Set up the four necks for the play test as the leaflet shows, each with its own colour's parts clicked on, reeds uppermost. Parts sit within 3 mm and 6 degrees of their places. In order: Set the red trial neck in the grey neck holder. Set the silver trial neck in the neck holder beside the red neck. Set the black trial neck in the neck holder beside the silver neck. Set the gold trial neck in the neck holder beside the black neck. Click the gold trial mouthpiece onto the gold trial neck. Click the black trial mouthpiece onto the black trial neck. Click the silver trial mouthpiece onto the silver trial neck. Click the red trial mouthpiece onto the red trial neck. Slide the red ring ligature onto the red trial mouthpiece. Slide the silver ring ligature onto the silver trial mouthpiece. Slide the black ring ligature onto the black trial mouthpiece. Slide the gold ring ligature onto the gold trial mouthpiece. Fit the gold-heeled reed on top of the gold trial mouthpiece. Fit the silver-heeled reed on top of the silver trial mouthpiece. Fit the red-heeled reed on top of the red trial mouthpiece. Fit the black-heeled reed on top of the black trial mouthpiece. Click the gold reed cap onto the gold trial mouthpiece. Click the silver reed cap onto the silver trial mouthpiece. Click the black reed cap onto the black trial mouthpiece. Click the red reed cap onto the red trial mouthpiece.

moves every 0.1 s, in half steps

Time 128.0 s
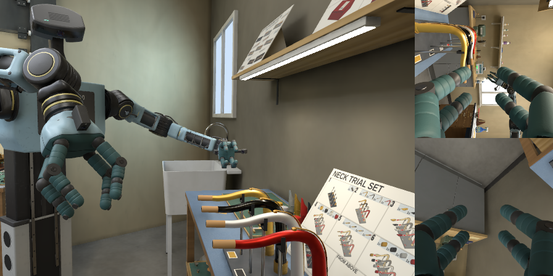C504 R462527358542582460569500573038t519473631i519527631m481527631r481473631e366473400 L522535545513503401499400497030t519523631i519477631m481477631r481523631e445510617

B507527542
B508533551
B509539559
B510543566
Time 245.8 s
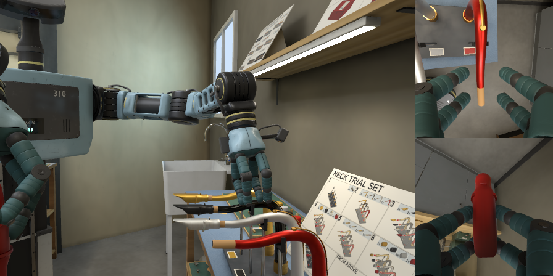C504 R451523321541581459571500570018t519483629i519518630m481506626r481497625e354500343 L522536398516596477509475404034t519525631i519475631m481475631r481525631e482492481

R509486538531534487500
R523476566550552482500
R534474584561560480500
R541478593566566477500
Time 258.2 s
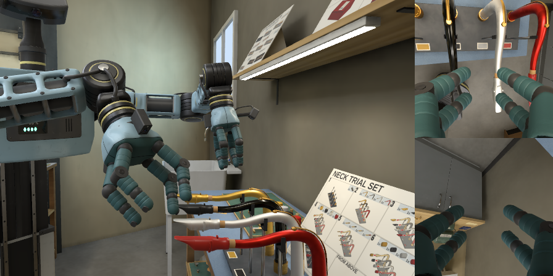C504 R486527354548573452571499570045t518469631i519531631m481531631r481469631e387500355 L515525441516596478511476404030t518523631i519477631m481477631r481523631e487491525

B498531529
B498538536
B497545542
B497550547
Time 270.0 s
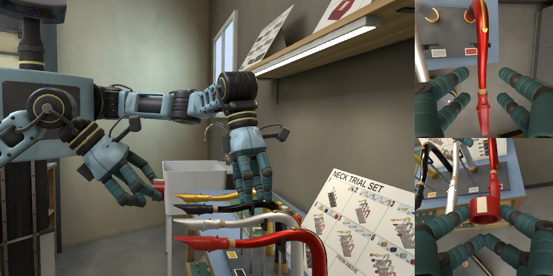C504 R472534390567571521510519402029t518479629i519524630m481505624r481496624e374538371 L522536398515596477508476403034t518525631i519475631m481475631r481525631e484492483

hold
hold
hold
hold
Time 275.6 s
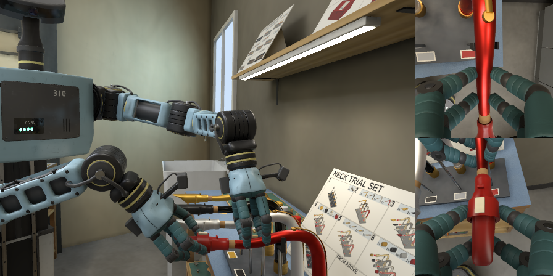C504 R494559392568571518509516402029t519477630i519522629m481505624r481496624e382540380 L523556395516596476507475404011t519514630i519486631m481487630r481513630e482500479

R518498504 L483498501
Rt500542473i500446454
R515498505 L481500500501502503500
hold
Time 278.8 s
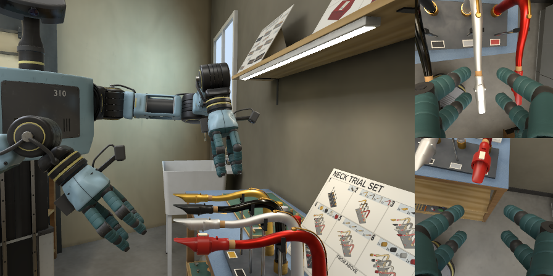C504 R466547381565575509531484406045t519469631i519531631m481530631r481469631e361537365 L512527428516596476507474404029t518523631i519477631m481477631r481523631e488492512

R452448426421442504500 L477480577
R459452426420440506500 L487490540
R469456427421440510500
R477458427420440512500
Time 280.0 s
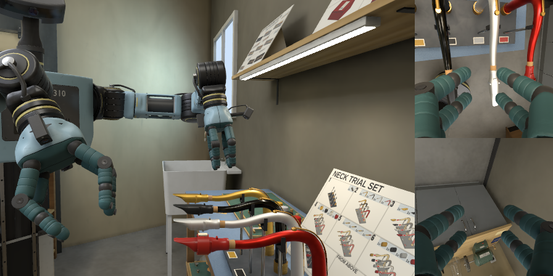C504 R463528343551577463584465543045t519469631i519531631m481531631r481469631e362510348 L509525435515596477507476403029t518523631i519477631m481477631r481523631e487491521

R551486445435450540500
R553490454444458537500
R537494470460472525500
R519496485
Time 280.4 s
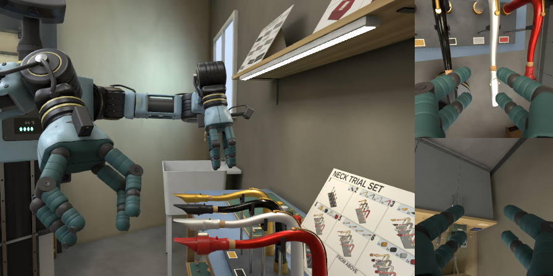C504 R471527335546574450574499567045t519469631i519531631m481531631r481469631e372505349 L510525435515596477507476403029t518523631i519477631m481477631r481523631e487491521

R505498497492496504500
hold
hold
hold
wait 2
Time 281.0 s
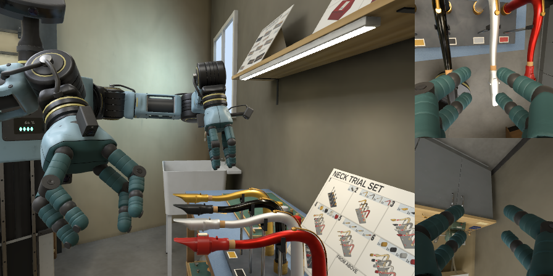C504 R471527335546573450574500567045t519469631i519531631m481531631r481469631e373504349 L510525436515596477507476403029t518523631i519477631m481477631r481523631e487491521

R497500503 L498498499
R497500503
hold
hold
L497500501 B500501501
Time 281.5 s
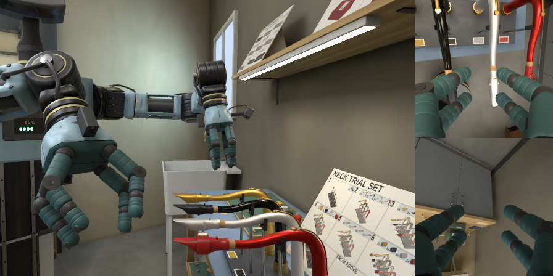C504 R471527335546573450574500567045t519469631i519531631m481531631r481469631e373504349 L510525435515596477507476403029t518523631i519477631m481477631r481523631e487491521

B500506505
B499513512
B498522520
B498530528
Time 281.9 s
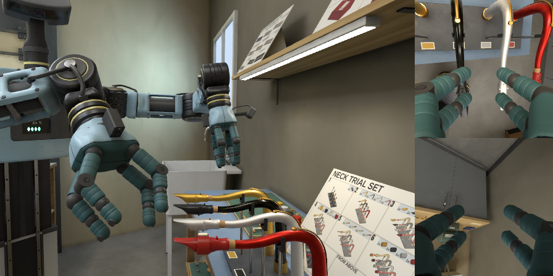C504 R480527344548573452571500570045t519469631i519531631m481531631r481469631e379504353 L514525446516596478511476404029t518523631i519477631m481477631r481523631e488491529

B497537535
B497543541
B496549546
B495554551
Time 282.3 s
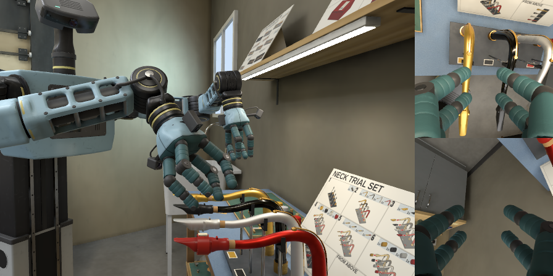C504 R505527375553573458562500579045t519469631i519531631m481531631r481469631e402504370 L526525481518596480523476406029t518523631i519477631m481477631r481523631e489491558

B494558555
B494562559
B493565561
B493566563
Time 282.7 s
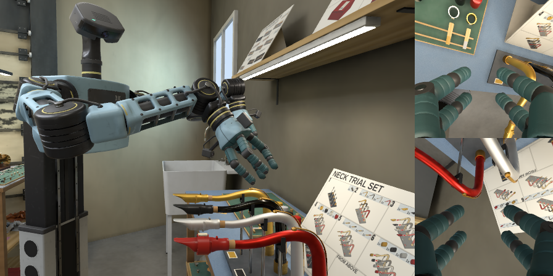C504 R532527424560573468547500588045t519469631i519531631m481531631r481469631e431504400 L535525532522596483539476411029t518523631i519477631m481477631r481523631e485491600

B493566563
B493566563
B493565561
B494562559
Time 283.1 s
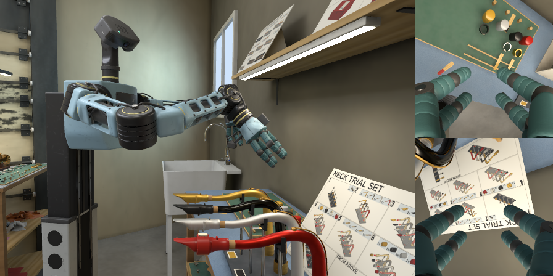C504 R551527479565573479530500595045t519469631i519531631m481531631r481469631e456504437 L534525586524596487555475420029t518523631i519477631m481477631r481523631e473491643

B495558556
B495554552
B495550546
B496544541
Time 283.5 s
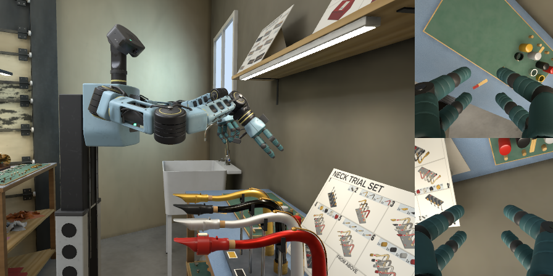C504 R559527521567573488517501599045t519469631i519531631m481531631r481469631e472504471 L527525624526596490565475428029t518523631i519477631m481477631r481523631e456491677

B497537535
B498529528
B499522520
B499514513
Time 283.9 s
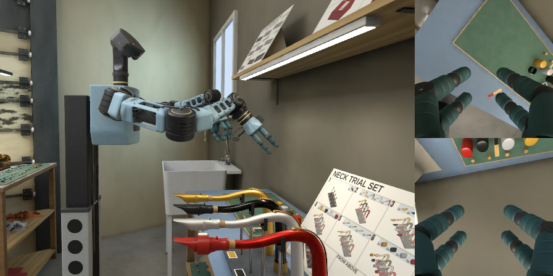C504 R560527550568573494508501600045t519469631i519531631m481531631r481469631e478504491 L519525650527596493571475434029t518523631i519477631m481477631r481523631e445491695

B500506506
hold
hold
hold
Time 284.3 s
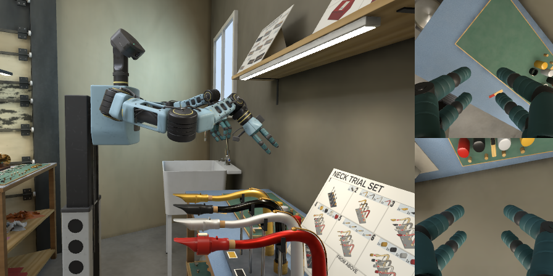C504 R560527551568573495507500600045t519469631i519531631m481531631r481469631e479504494 L519525650527596493572476435029t518523631i519477631m481477631r481523631e444491697

hold
hold
R490532491
R488572477
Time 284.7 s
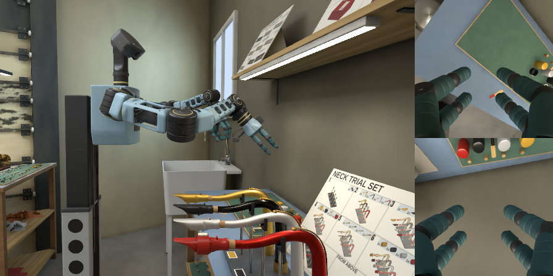C504 R560529551568573495507500600045t519469631i519531631m481531631r481469631e479505493 L519525651527596493572475435029t518523631i519477631m481477631r481523631e444491697

R489614475
R493636483
R494650494
R496654499
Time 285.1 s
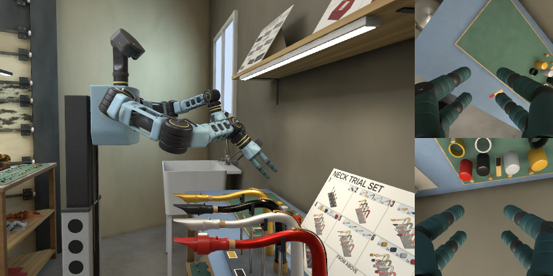C504 R559553548568573495508500600045t519469631i519531631m481531631r481469631e474513491 L519525650527596493572476435029t518523631i519477631m481477631r481523631e444491697

R496656501
R496654499e488550525
R496640499e489544528
R496616499e492536531
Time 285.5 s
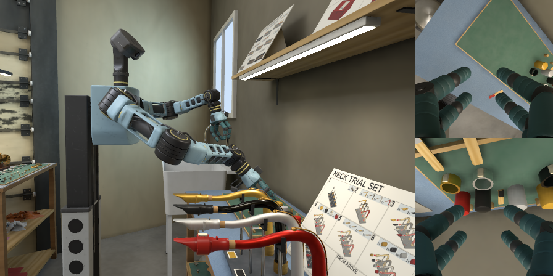C504 R559579548568573495508500600045t519469631i519531631m481531631r481469631e472522494 L519525650527596493572476435029t518523631i519477631m481477631r481523631e444491697

R496574499
R496536499
hold
hold
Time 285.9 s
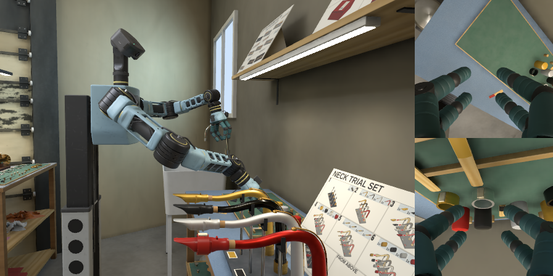C504 R559586548568573495507500600045t519469631i519531631m481531631r481469631e471525497 L519525650527596493572475435029t518523631i519477631m481477631r481523631e444491697

hold
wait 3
R499496497
hold
hold
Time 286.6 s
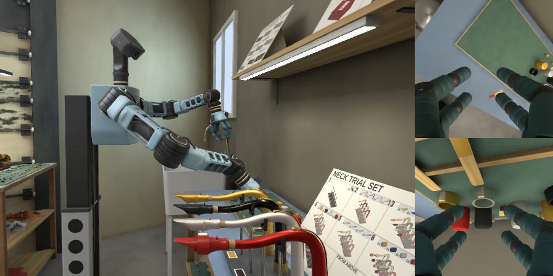C504 R559585548568573495507500600045t519469631i519531631m481531631r481469631e471525497 L519525650527596493572475435029t518523631i519477631m481477631r481523631e444491697

hold
R511512499501502498500
R522526497501504498500
R532536498
R535538496500504500500
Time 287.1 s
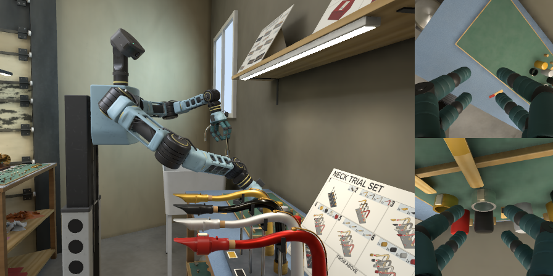C504 R562588547568573494509500600045t519469631i519531631m481531631r481469631e472526500 L519525650527596493572476435029t518523631i519477631m481477631r481523631e444491697

R531534495
R525528495t500505500i500496500m500495500r500505500
R514516496
Ri500496500r500505500
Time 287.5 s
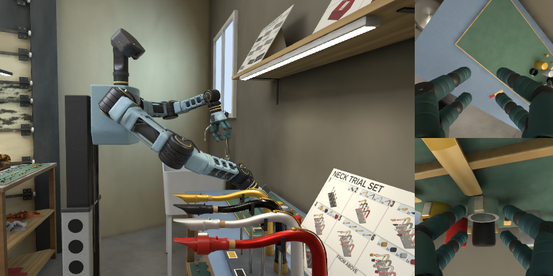C504 R567594547568573493510500599042t519471631i519530631m481529631r481471631e473527507 L519525650527596493572476435029t518523631i519477631m481477631r481523631e444491697

Rt500504500i500496500m500496500r500505500
Ri500496500r500503500
Rt500510498i500486497m500485496r500515496
R498500499t500521492i500469487m500469486r500531486
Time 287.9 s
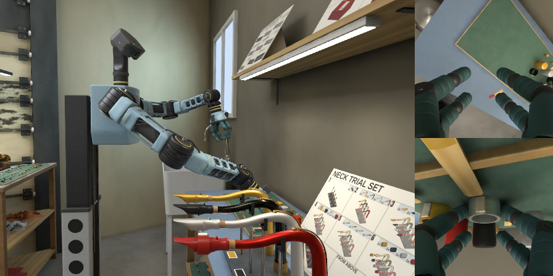C504 R568595547568573493510500599033t519476631i519525631m481523631r481478631e473527507 L519525650527596493572475435029t518523631i519477631m481477631r481523631e444491697

Rt500527487i500460479m500462479r500538478
Rt500527487i500459478r500530481
Rt499529485i500455472m500476484r500524483
R498494499t499533482i500450465m500472478r500528478 L501500496t500502500i500498500m500498500r500502500
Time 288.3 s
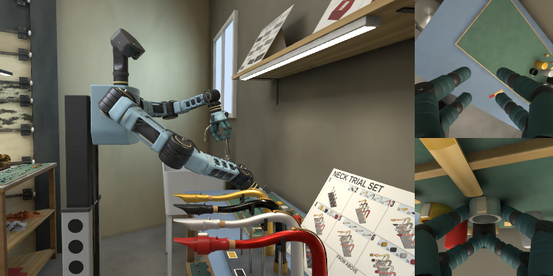C504 R568595547568573493510500599029t519479630i519524630m481505624r481495624e473527507 L519525650527596493572475435029t518523631i519477631m481477631r481523631e444491697

R498478499t500537477i500446456m500467471r500533470 L517506478
R498456499t500538476i500446454m500466469r500534469 L537512457
R496424499502502501500i500446453r500534468 L559518433
R494402500508506502500 L575522417501498498500
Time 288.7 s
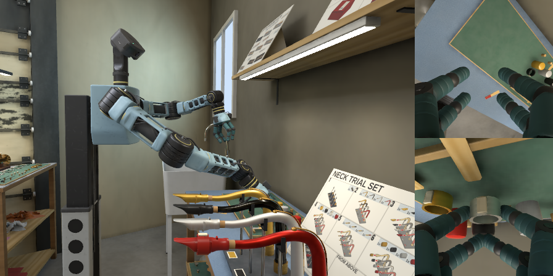C504 R568589547568573493510500599029t518479629i519524630m481504624r481495624e474525504 L525527645526596493572476435033t518524631i519475631m481475631r481525631e450492692

R480396510520520511500 L583526407
R467404519534536517500 L586528404
R453418529548552526500e510482495 L586528404
R445430535557564531500 L584526409499498497500
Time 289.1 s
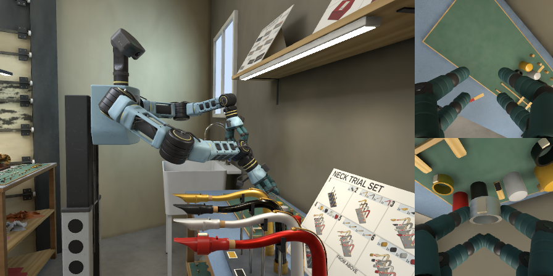C504 R564574549562578494524488596029t518479629i519524630m481504624r481495624e474522500 L538531631526596494572476435033t518525631i519475631m481475631r481525631e463492676

R440438537560568534500 L575524417
R437440539562570535500 L560520431
R437442539564570535500 L537512455501498496500
R435442538565570533500
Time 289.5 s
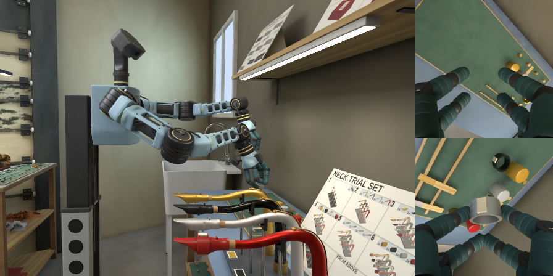C504 R553562556543590505567464565029t518479629i519524630m481504624r481495624e474522500 L551536617526596494573476436033t518525631i519475631m481475631r481525631e471492659

R435442538564570535500
R435442538564570535500 L497498501
R437444539564570535500
R437444539564570535500
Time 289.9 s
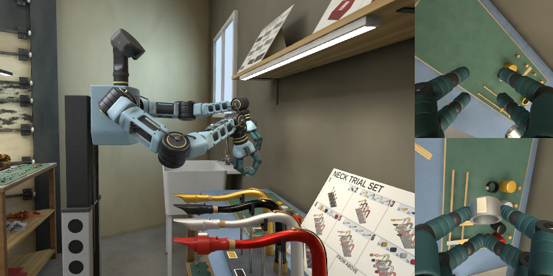C504 R542552563531592525592464517029t518479629i519524630m481504624r481495624e471526499 L552536616527596494573475436033t518525631i519475631m481475631r481525631e471492658

R436446536564570535500
R436446536564570535500e465538493
R434446535564570535500
R434446535564570535500t501537477i499446452
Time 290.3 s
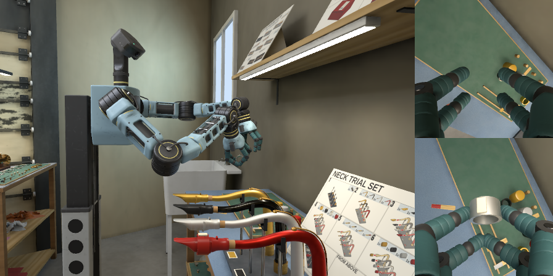C504 R531543570529584547594486467029t518479629i519524630m481504624r481495624e465532498 L552536616527596494573475436033t518525631i519475631m481475631r481525631e471492658

R438450535561564532500
R446456531552556527500
R464470522534538517500
R482486511518520510500
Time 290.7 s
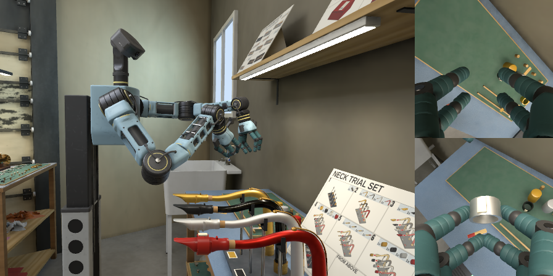C504 R522535575535571561577516438029t519479629i519524630m481504624r481495624e458540499 L552536616527596494573475436033t518525631i519475631m481475631r481525631e471492658

hold
hold
hold
hold
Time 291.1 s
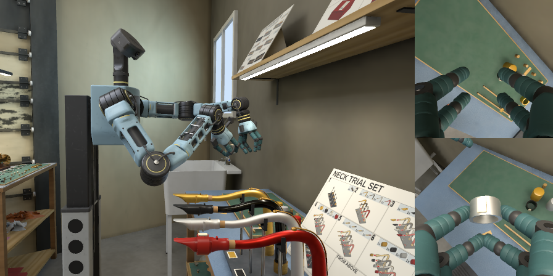C504 R522535576535570562574519436029t519479629i519524630m481504624r481495624e457540499 L552536616527596494573475436033t518525631i519475631m481475631r481525631e471492658

hold
R495498503i499446452
R495500503 L496498501
Ri499446452
Ri499446452
Ri499446452
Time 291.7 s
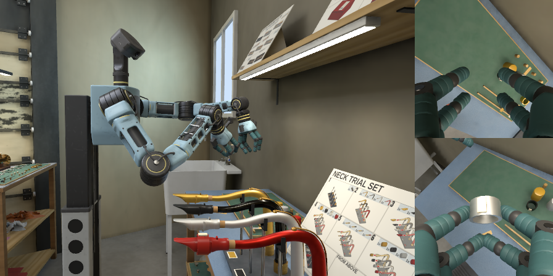C504 R521535576535570562575519436029t519479629i519524630m481504624r481495624e457541499 L552536616527596494573475436033t518525631i519475631m481475631r481525631e471492658

Ri499446452
Ri499446452
Rt500537478i499446452 B500498497
Ri499446451 B500492489
Ri499446451 B501484478
Ri499446451 B501475466
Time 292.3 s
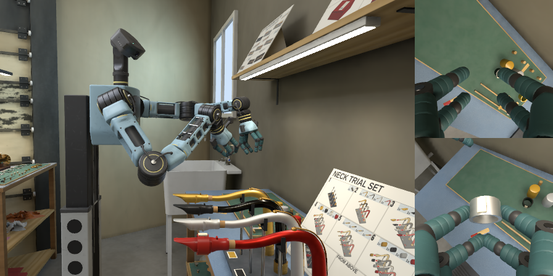C504 R521535570537571560573519434029t519479629i519524630m481504624r481495624e455541494 L553536609527596492571475434033t518525631i519475631m481475631r481525631e474492653

Ri499446451 B500467454
Ri499446451 B500460444
Ri499446451 L496496494 B500454437
Ri499446451 B499449430
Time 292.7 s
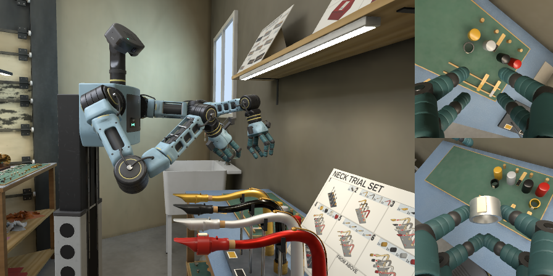C504 R520535533546571554561519423029t519479629i519524630m481504624r481495624e442541470 L558536567525596489560475424033t518525631i519475631m481475631r481525631e486492623

Ri499446451 B498445425
Ri499446451 B499443421
Ri499446451 B499443420
Ri499446451 B498443421
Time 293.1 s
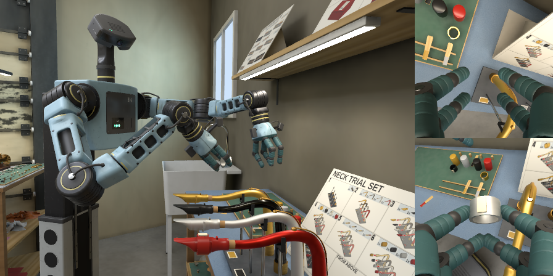C504 R508535482557570542542519411029t519479629i519524630m481504624r481495624e417541438 L552536506522596483541475412033t518525631i519475631m481475631r481525631e495492578

Ri499446451 B498445423
Ri499446451 B499448428
Ri499446451 B500452434
Ri499446451 B500458442
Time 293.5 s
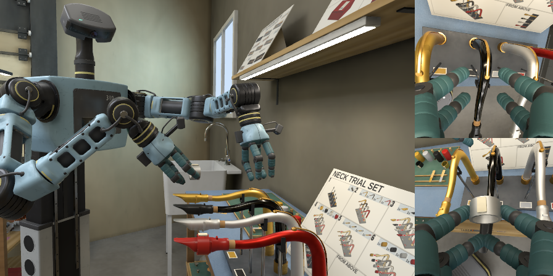C504 R485535438565570529522519405029t519479629i519524630m481504624r481495624e388541414 L533536452518596479521476405033t518525631i519475631m481475631r481525631e493492534

Ri499446451 B500465451
Ri499446451 B500472461
Ri499446451 B500480472
Ri499446451 B500489485
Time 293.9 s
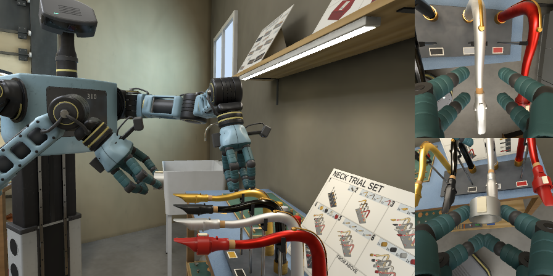C504 R468535415568570521511519402029t519479629i519524630m481504624r481495624e369541404 L518536423516596477509476403033t518525631i519475631m481475631r481525631e489492510

Ri499446451
Ri499446451
Ri499446450
Ri499446450
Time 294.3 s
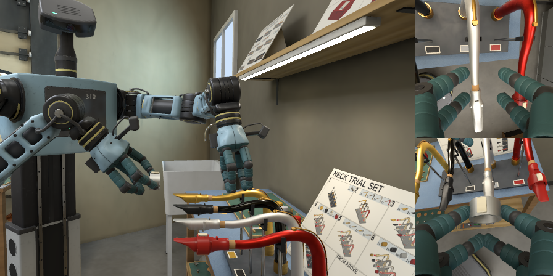C504 R468535415568571521510519402029t519479629i519524630m481504624r481495624e368541403 L518536423515596477509475404033t518525631i519475631m481475631r481525631e488492509

Ri499446450
Ri499446450
R497498501i499446450
Ri499446450
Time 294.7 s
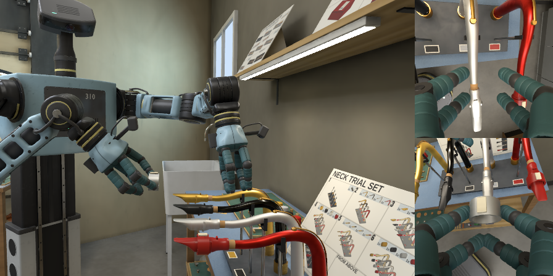C504 R467535414568570521510519402029t519479629i519524630m481504624r481495624e368541403 L517536422516596477509475403033t518525631i519475631m481475631r481525631e488492508

Ri499446451
Ri499446451
Ri499446450
Ri499446450
R499502502t500536479i499446450 L499502504t500498500i500503500m500503500r500497500
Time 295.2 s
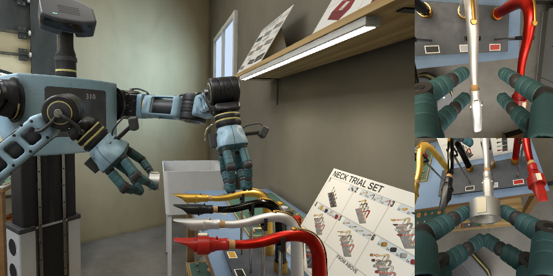C504 R468535414568570521510519402029t519479629i519524630m481504624r481495624e368541403 L517536422516596477509475403033t518525631i519475631m481475631r481525631e488492509

R503522505i499446450 L502528507t500492498i500512497m500513497r500488497
R508548509i499446450 L505558510t500498500i500503500m500503500r500497500
R511576512500502500500i499446450 L507582511t500489497i500516495m500517495r500484495
R514594515i499446450 L508586507t500502501i500496501m500496501r500503501
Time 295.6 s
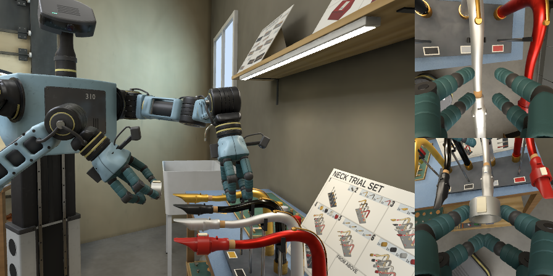C504 R469542415568570521510519402029t519479629i519524630m481504624r481495624e366543405 L518544423516596477509475403021t518519630i519482630m481482630r481518630e488496509

R515596513i499446450 L508576502r500504501
R513586513500502500500i499446450 L505560497
R506556508i499446450 L503536497
Ri499446450
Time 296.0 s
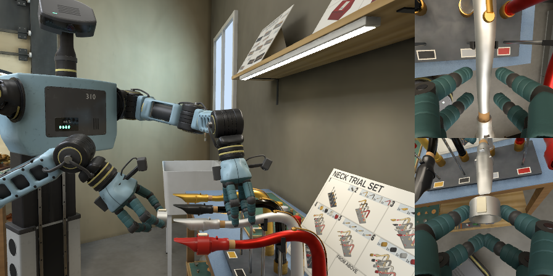C504 R471557417568571520509520402029t519479629i519524630m481504624r481495624e363546410 L520556423515596477509476403026t518521631i519479631m481479631r481521631e487500508

R499506504i499446450 L499504502
Ri499446450
Ri499446450
Ri499446450
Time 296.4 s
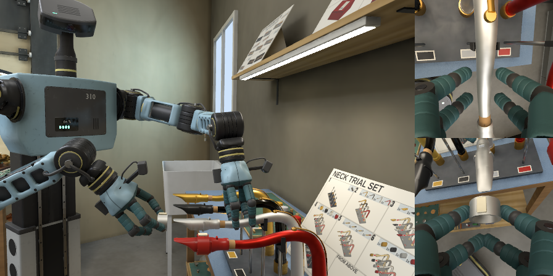C504 R471558417568571520508520402029t519479629i519524630m481504624r481495624e362546411 L520556422515596477509475403027t518521631i519478631m481478631r481522631e487501508

Ri499446450
R500498500i499446450
Ri499446450
Ri499446450
Ri499446450
Ri499446450
Ri499446450
Ri499446450
Ri499446450 L497498501501502498500t500495500i500504500m500505500r500495500
Ri499446450
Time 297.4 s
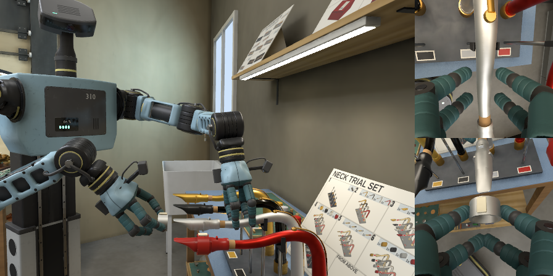C504 R472558417568571520508520402029t519479629i519524630m481504624r481495624e363546410 L520556422516596477509475403027t518521631i519478631m481478631r481521631e487501508

Ri499446449 L497496501i500504500m500505500
Ri499446449 Lt500495500i500504500m500505500r500495500
Ri499446449 Lt500495500i500504500m500505500r500495500
Ri499447449 Lt500495500i500504500m500505500
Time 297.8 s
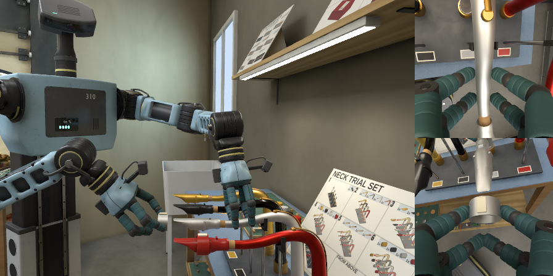C504 R472558417568571520508520402029t519479629i519524630m481504624r481495624e363546410 L520556422516596477508476403016t518515632i519483631m481484632r481515631e487500508

Ri499447449 Lt500499500i500501500m500501500r500499500
Ri499447449 Lt500488494i500518492m500519491r500483492
R506498502i499447450 Lt500476486i500535479m500536477r500466478
R523498505i499447450 Lt500467478i500546464m500546462r500456463
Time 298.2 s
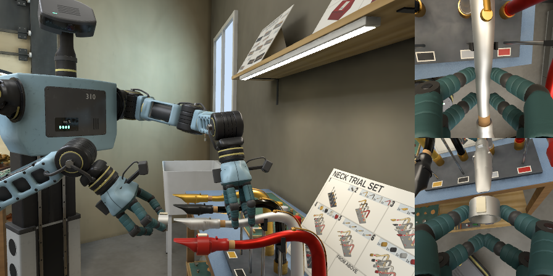C504 R472558417568571520508520402029t519479629i519524630m481504624r481495624e363546410 L520556422516596477508476403012t518513630i519485630m481486631r481513630e487500508

R539500508500498500500i499447450 Lm500545463r500457465
R549502510i499447450 L497498503500500500500t501469480m500544464
R551504510i499447450 Li500544465
R552504508498500499500i499447450
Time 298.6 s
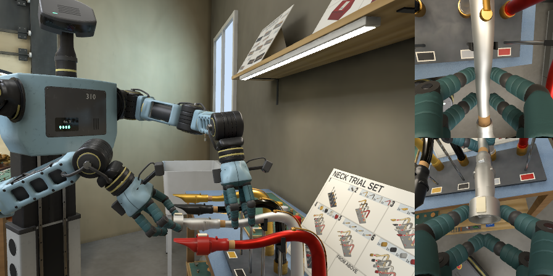C504 R480558418568571521509520402029t519479629i519524630m481504624r481495624e370546411 L520556422516596477507476403011t519513630i519485630m481486631r481512630e486500508

R550504508i499447450
R546502506i499447450 L495498503
R539500508i499447450
R527500507i499447450 L493498502
